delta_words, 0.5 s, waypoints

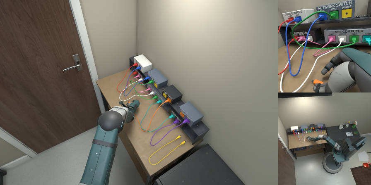R -40 946 701, -40 66 63, 84 0 54, 16, tips 15 26 125, 15 68 125, 6 44 74. Base. Camera 977, 2 76 65, 100 -3 0

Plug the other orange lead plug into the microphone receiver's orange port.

R left 3 down 20 away 4 tipaway 0 open 1t500500500i500500500m500500499
